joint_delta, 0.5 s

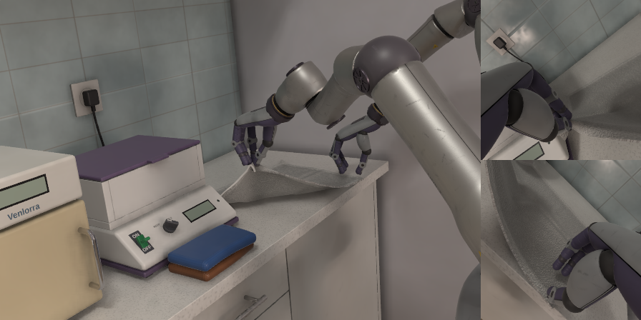R joints 29 8 114 18 14 -51, 420 -478 918, 8 -1 -100, 100 -3 8, 26, tips 16 30 136, 24 73 138, 6 72 138, -14 72 134. L joints -47 51 83 -79 34 85, 584 -218 1024, 26 -8 -96, -92 29 -27, 0, tips 16 -41 137, 23 -55 138, 6 -56 138, -12 -53 133. Camera 104 892 1368, 40 -87 -27, -91 -39 -10

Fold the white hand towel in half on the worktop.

R511520508566480425499t501501501i500500500m500500500r500500500 L500500500500500500501t504468485i498519492m500510494r500500500
